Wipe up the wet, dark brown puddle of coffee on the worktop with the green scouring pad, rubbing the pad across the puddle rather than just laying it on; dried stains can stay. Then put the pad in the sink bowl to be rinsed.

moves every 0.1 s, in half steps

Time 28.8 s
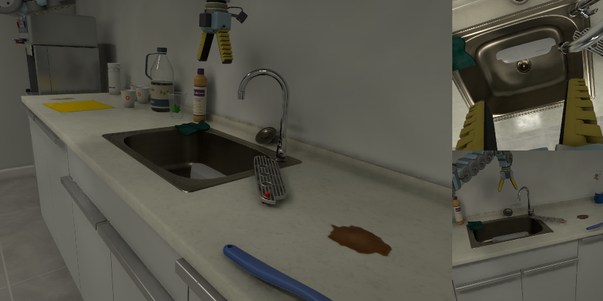C518 R493510497500600500562500421092e437446506

hold
R498504514500496500500
R494512534500488500494
R488522559500480500500
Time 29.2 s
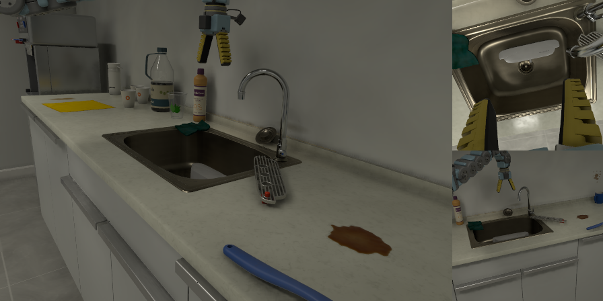C518 R492512502500600500567500425086e436447509

R482530578500474500496
R481534588500470500500
R479536590498470499500
R477538587498470499496
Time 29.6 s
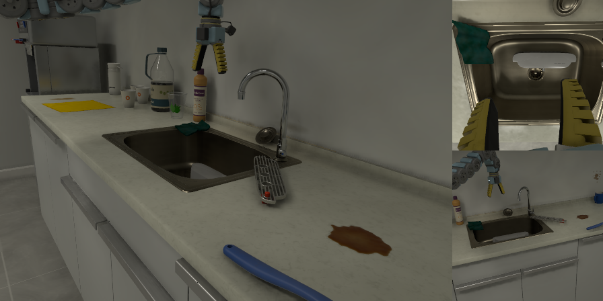C518 R488519521500600500581500442080e432456524

R475542589500470500500
R474548586499470502496
R471550587500470500500
R470552583500470500495
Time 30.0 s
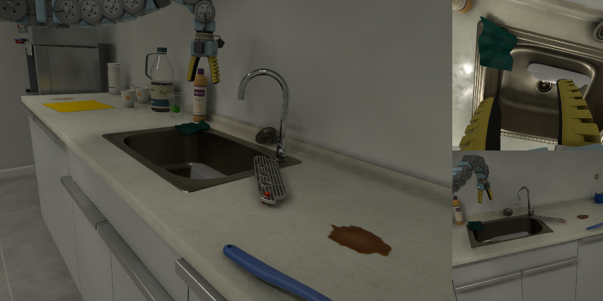C518 R482530540500600500593500462073e426468538

R468554578500470500500e465516558
R468556578502472501497
R466554577502474501500
R472548558498476499497e473530542
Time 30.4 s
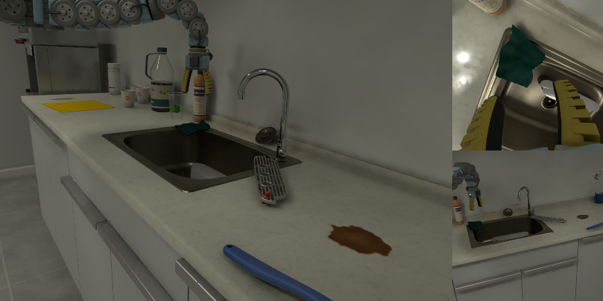C518 R475542557500600500598500483067e420474549

R480536546500482500500e478502537
R489520530501490498500e485486527
R494506513
hold
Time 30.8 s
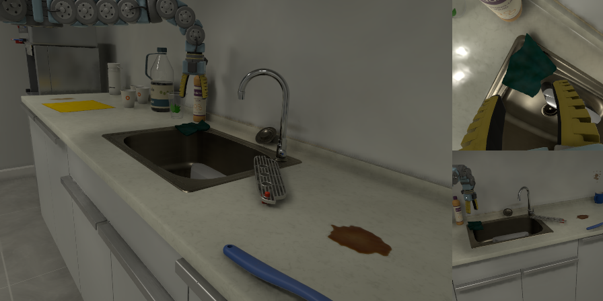C518 R473546562500600500599500489066e417473555

R500500500
hold
hold
hold
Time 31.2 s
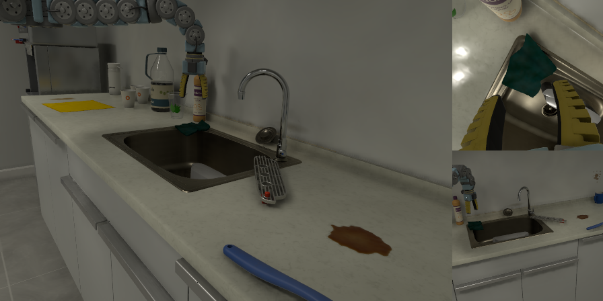C518 R473546562500600500599500489066e416474555

R501520502
R503544505
R502566507
R502580507
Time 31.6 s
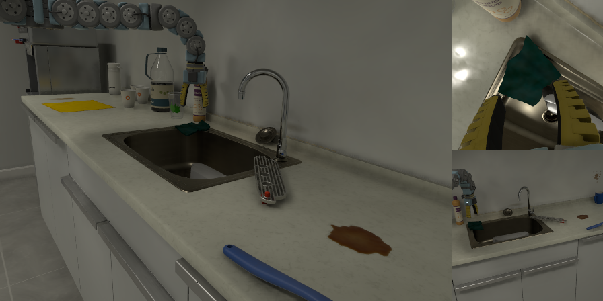C518 R473557564500600499599500489066e418478555

R502580507
R503572505
R501556502
R501542498
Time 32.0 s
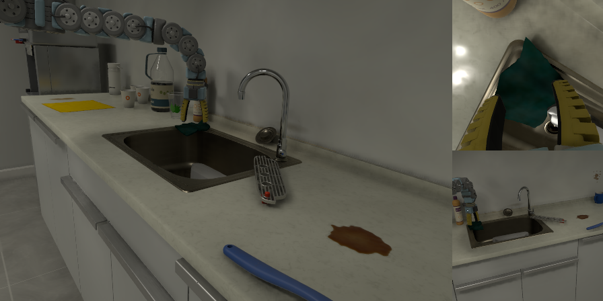C518 R474571564500600499599500489066e420487555

R498532499
R498526499
R500516500
hold
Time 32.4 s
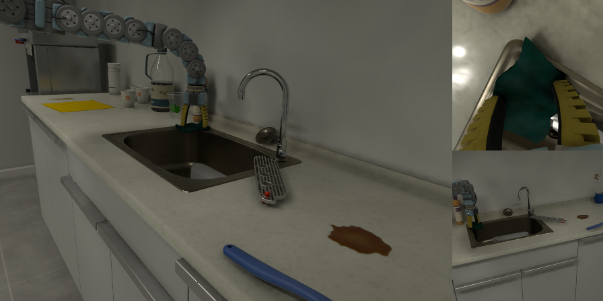C518 R474575564500600500599500489066e421490554

hold
hold
R498506499500500500490
R499506498500500500490
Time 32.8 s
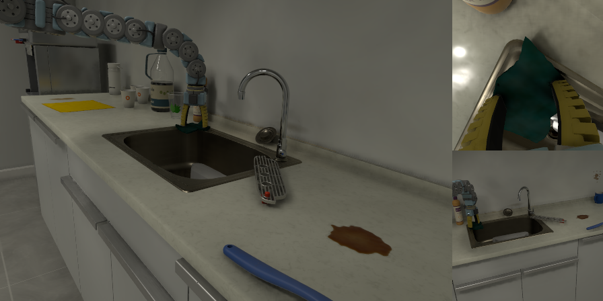C518 R474575564500600500599500489060e421490554

R497506495500500500490
R497506495500500500490
R497506495498500499490
R498506493498500499490
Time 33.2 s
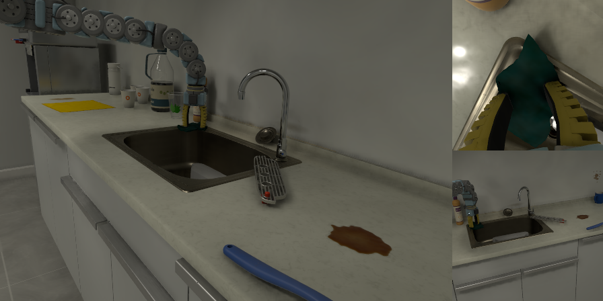C518 R474575564500600500599500489045e421490553

R498506493500500500490
R499506491500500500490
R498506493500500500490
R498502493498500499490
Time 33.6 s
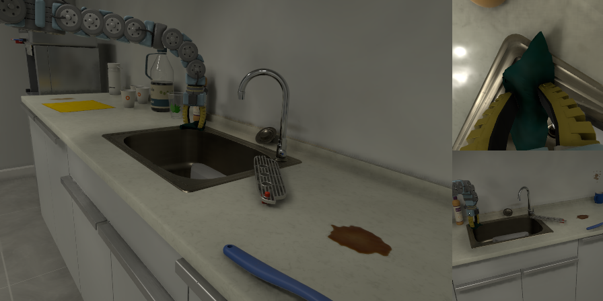C518 R474575563500600500599500489028e421490553

R498482493498500499490
R500458494500500500490
R507436485500506500490
R510432467500514500492
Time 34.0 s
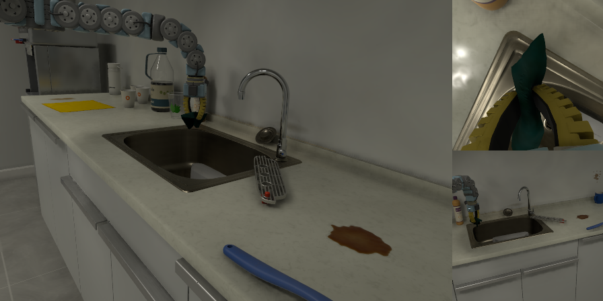C518 R475564560500600500599500486011e420484553

R511450443499522502493
R517470424499530502500
R523480413498534499500
R520482414498534499500
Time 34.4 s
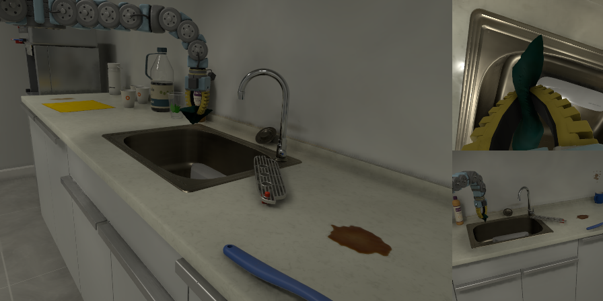C518 R478558545500600500594500467006e422479544

R517484417499534502500
R515484417499534502500
R514486414500532500500
R511488416500532500500
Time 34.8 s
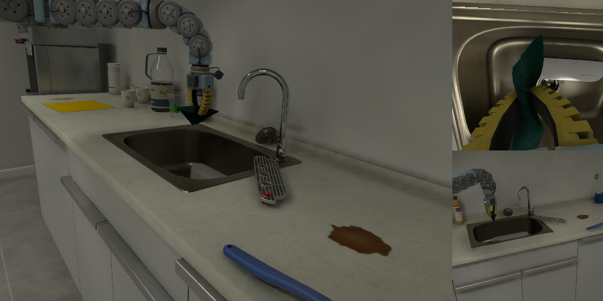C518 R481554525500600500581500442006e425477532

R508488412500534500500
R505488414500534500500
R503490415498534499500
R500490416498534499500
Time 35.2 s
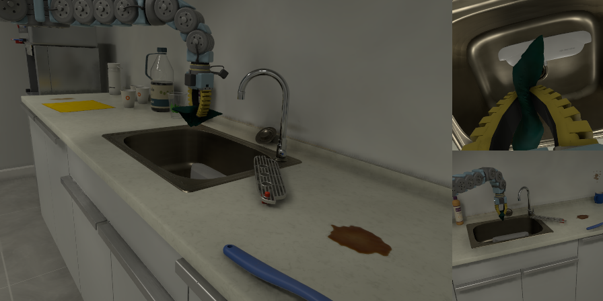C518 R482552506500600500563500422006e427476520

R498492418500532500500
R497494415500532500500
R492494416500534500500
R490496417500534500500
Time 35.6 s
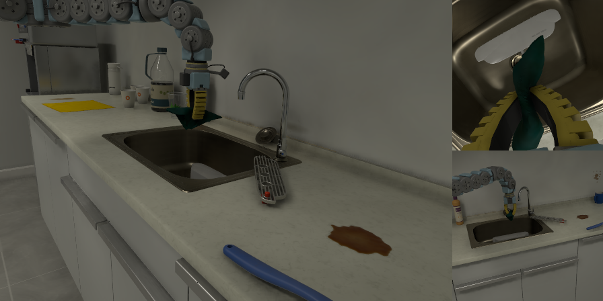C518 R481550487500600500541500409006e428475508

R488496417499534502500
R486496416499534502500
R485498418500532500500
R484498424500530500500
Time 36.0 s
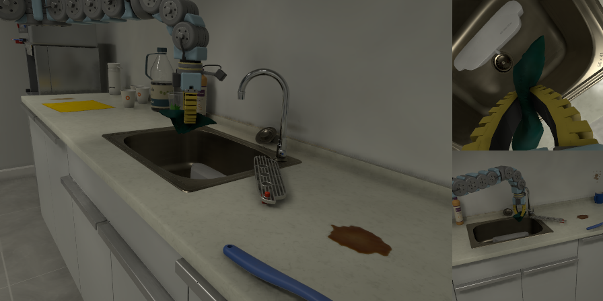C518 R478550469500600500517500402006e428474496

R487498440500524500500
R491500460500516500500
R496500480500508500500
R498500493
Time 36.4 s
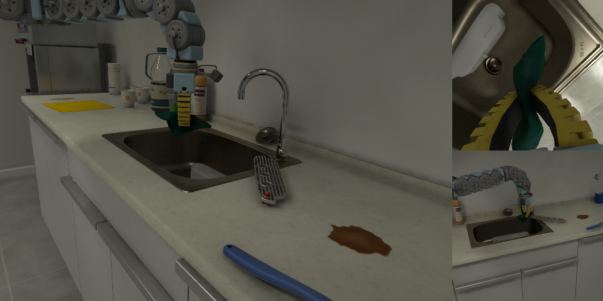C518 R476549461500600500507500400006e427474489

hold
hold
B500498500
B500493500
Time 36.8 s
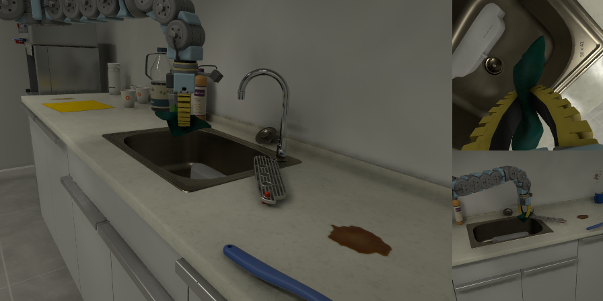C518 R476549461500600500507500400006e427474489

B500485500
B500476500
B500468500
B500461500
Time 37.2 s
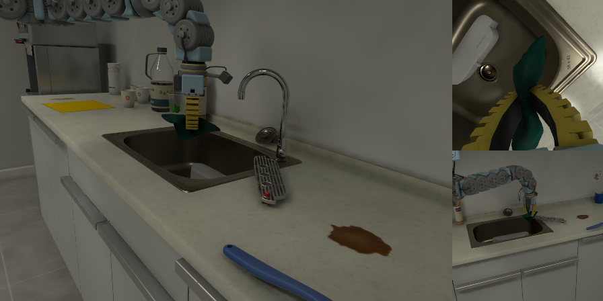C518 R483549452500600500507500400006e433474481

B500455500
B500449500
B501443500
B501439500
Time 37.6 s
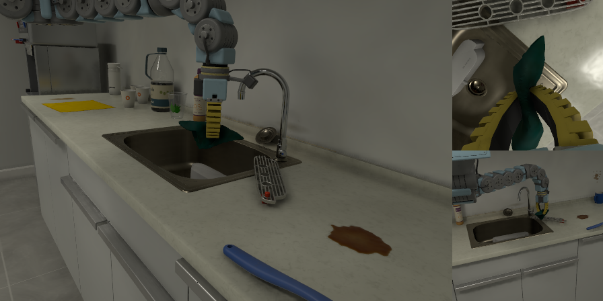C518 R496549436500600500507500400006e447474464

B500435500
B500433500
B500431500
B500430500
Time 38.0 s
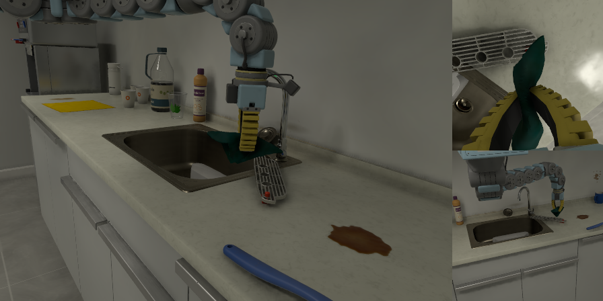C518 R514549413500600500507500400006e465474441

B500431500
B500432500
B501433500
B501436500
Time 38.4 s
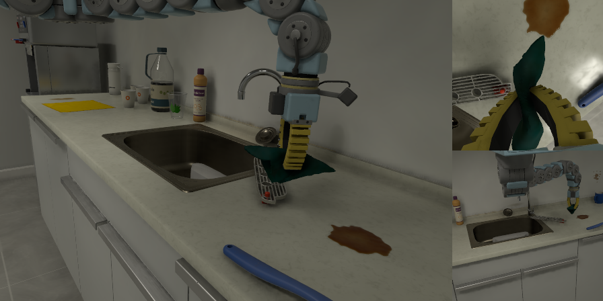C518 R536549387500600500507500400006e484474417

B500440500
B500445500
B500451500
B500457500
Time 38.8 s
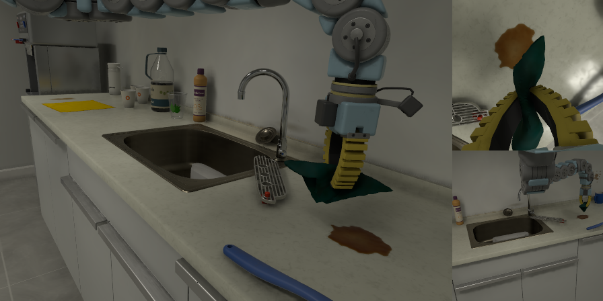C518 R550549368500600500507500400006e499474398

B500464500
R499500502 B500471500
B500478500
B500486500
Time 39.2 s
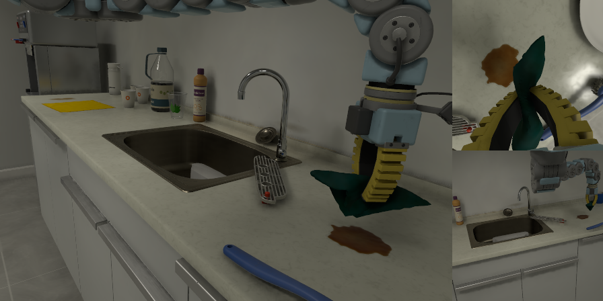C518 R557549359500600500507500400006e508474387

hold
hold
hold
hold
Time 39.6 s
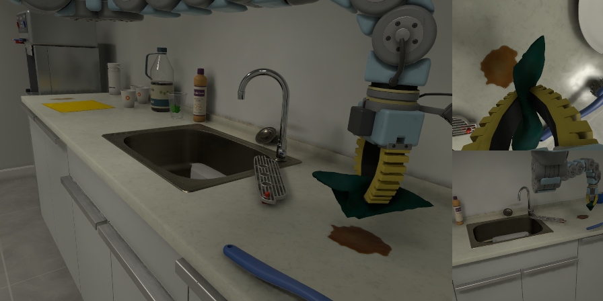C518 R557549359500600500507500400006e509474386

hold
hold
R513514485501496498500
R528528471499492498500
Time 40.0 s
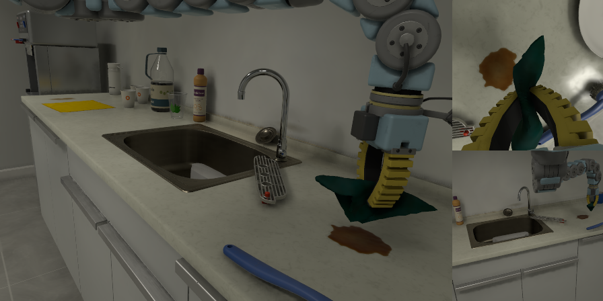C518 R559552357500600500509500400006e509475385

R537538461497492495500
R543542463498490493500
R539550474498490493500e519548460
R533558495500494494500e508552475
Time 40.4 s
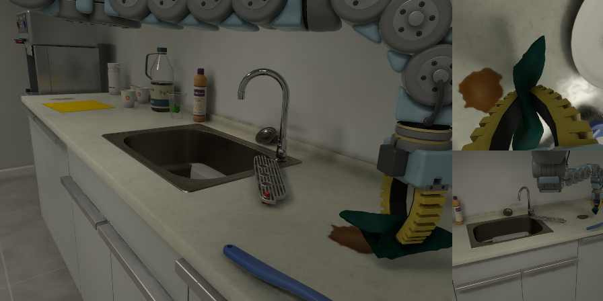C518 R568562350503600498516498401006e514482375

R523566522500496494500e504544501
R515558532500498494500
R511542545
R511528554
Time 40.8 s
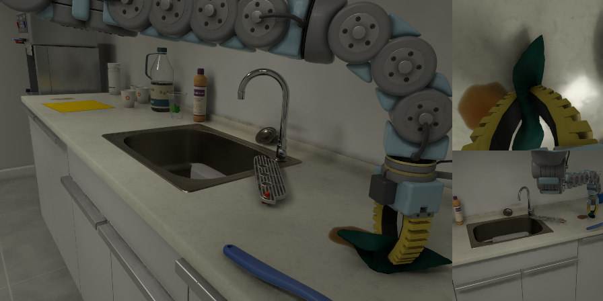C518 R570573358505600499516498401005e516490377

R514516563
R513506567501500498500
R511500568
R509500567
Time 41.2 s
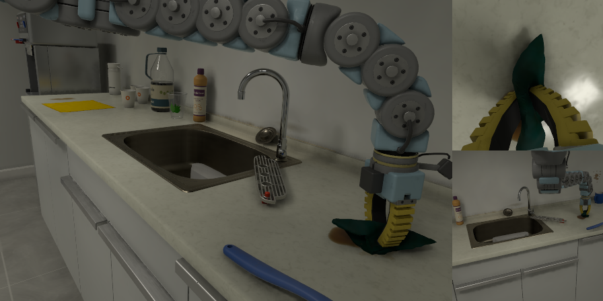C518 R573575373506600499517498401006e517491387

R509500566
R507500565502500499500
R498500556502500501500
R478500539501500509500
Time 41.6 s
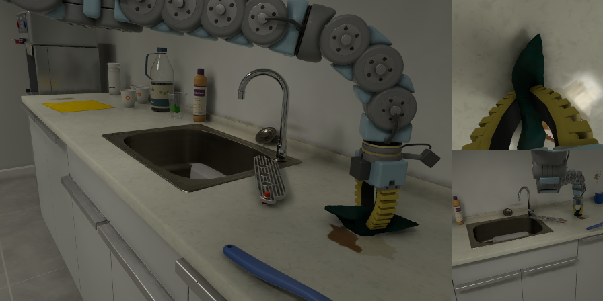C518 R573575386505600500517499401006e518489397

R468500509501500511500
R471500472500500508500
R477502447
R485502433
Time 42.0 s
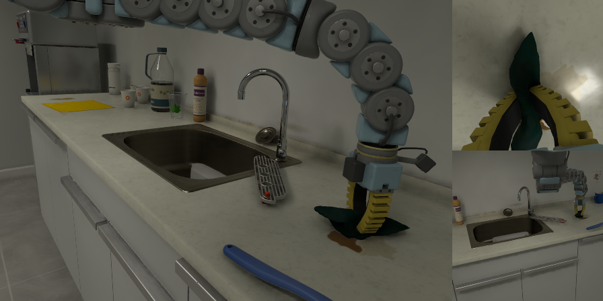C518 R567575379500600500517500401005e517486395

R489500434
R491500434
R488502436
R486502435
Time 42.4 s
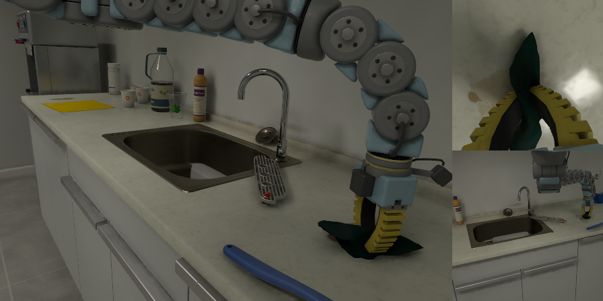C518 R565575366500600500517500401005e516487385

R480500448
R467498471
R466500508
R482502545
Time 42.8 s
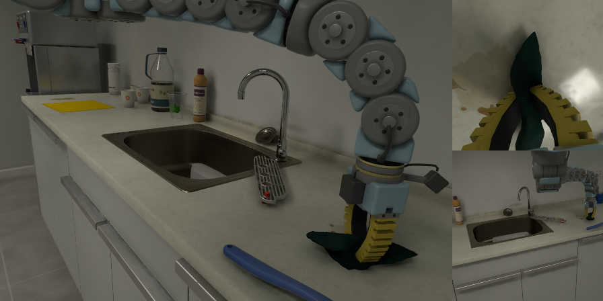C518 R559575361501600500516500401006e513484382

R500498563
R507500567e501502552
R509500566e499508550
R509500566
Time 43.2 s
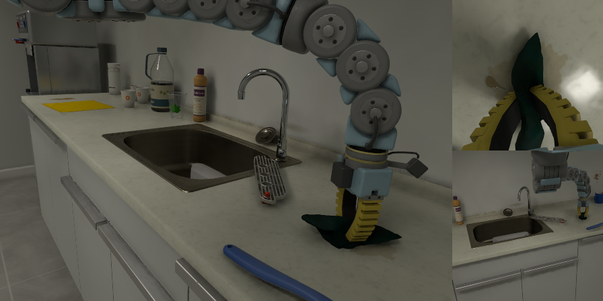C518 R560575376500600500517500401006e513483393

R507500567
R507498565
R495500551
R475498528
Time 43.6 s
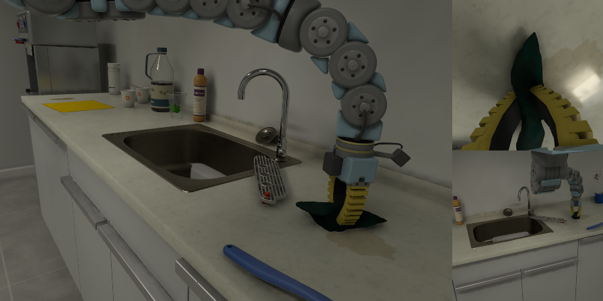C518 R560575388500600500517500401006e513482402

R465498498
R471502466
R483502440
R489500432
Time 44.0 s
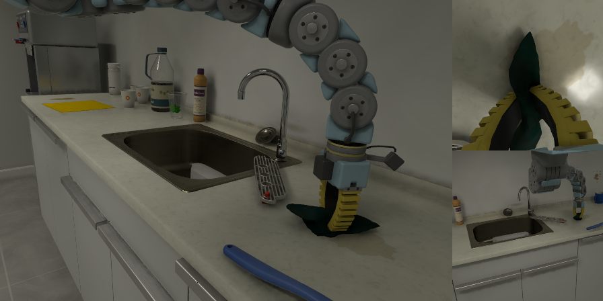C518 R554575379500600500517500401005e509479399

R491500434
R489500434
R491498433500502500500
R491494433500504500500
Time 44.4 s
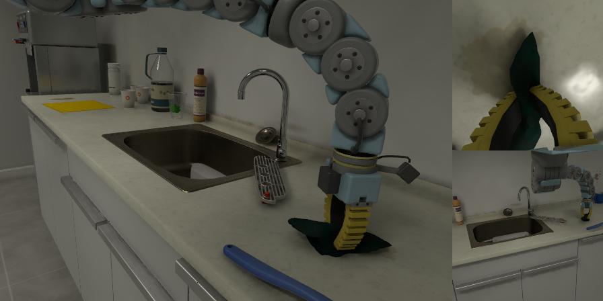C518 R552574365500600500516500401005e508480389

R494482444500510500500
R503466463500522500500
R510454480500530500500
R512448483499532502500
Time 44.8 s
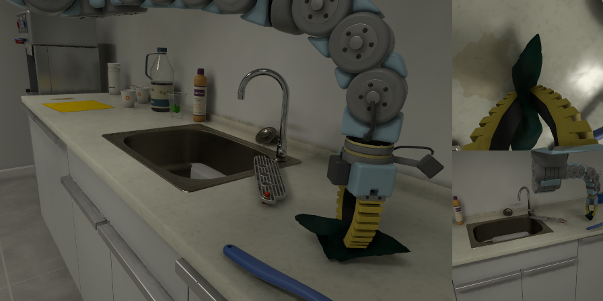C518 R553566357501600500498500400006e508477384

R510448482499532502500
R510450482500532500500
R509456486500528500500
R507466490499522502500
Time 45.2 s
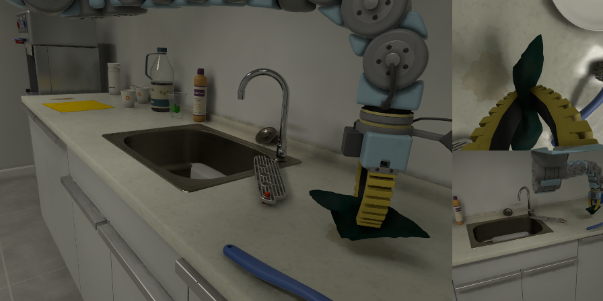C518 R555555354500600500476500403006e508474383

R504478493499514502500
R503490497500506500500
hold
hold
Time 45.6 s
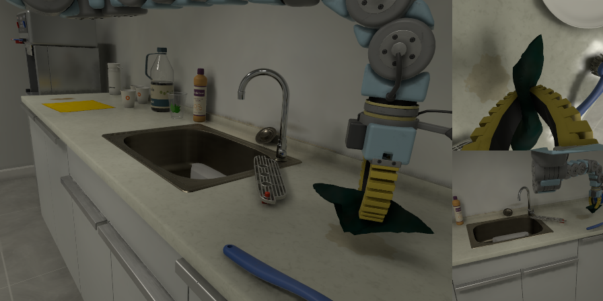C518 R555553353500600500472500404006e508473382

hold
hold
B500503500
B500510501
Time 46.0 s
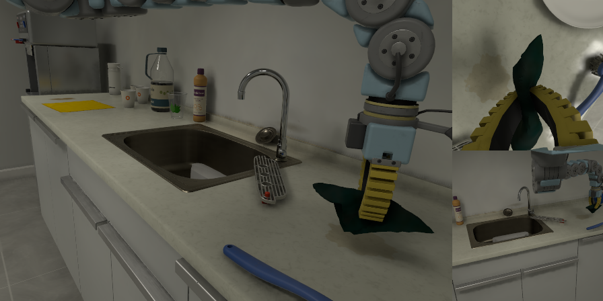C518 R555553354500600500472500404006e508473382

B500517502
B500525503
R500500500 B500532503
B500539504
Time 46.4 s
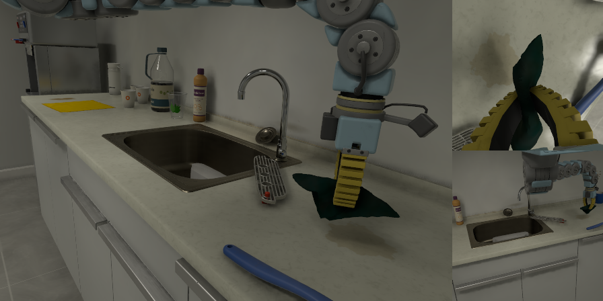C518 R548553365500600500473500404006e502473391

B500545505
B500550506
B501556506
B501560506
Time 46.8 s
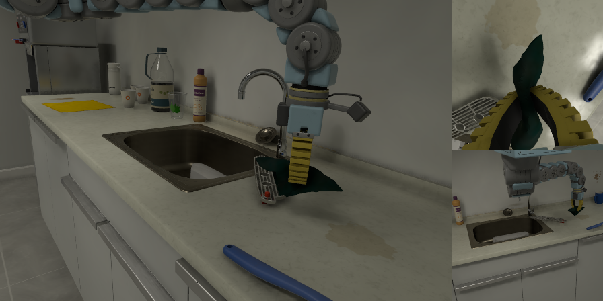C518 R536553383500600500474500403006e488473411

B501564507
B502566507
B502569507
B503570507
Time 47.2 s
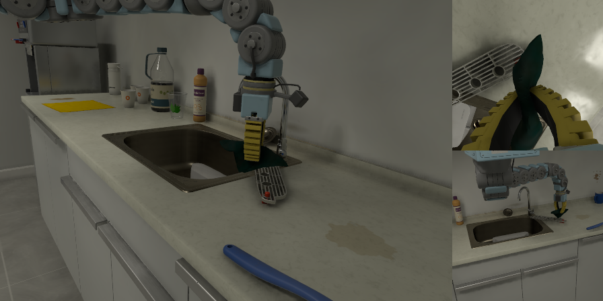C518 R516553413500600500477500403006e470473436

B503570508
B503570508
B504569507
B504567507
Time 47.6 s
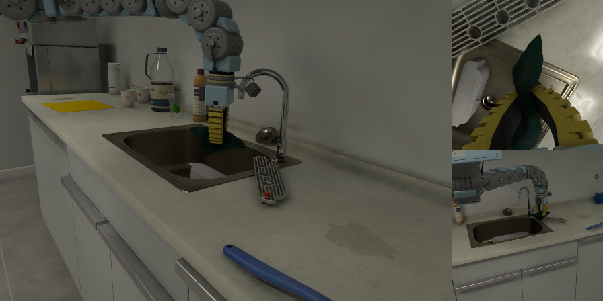C518 R497553442500600500479500402006e450473464

B504564507
B504560507
B504555506
B505550505
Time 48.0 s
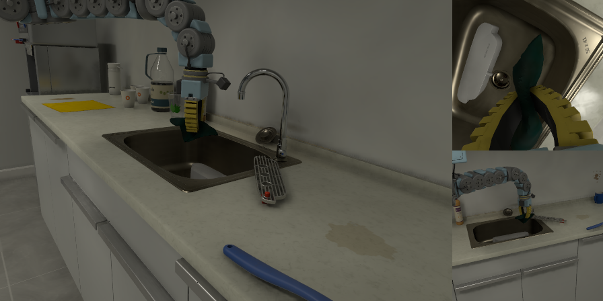C518 R481553466500600500481500402006e433473488

B504545505
B503539504
B503532503
B503524503
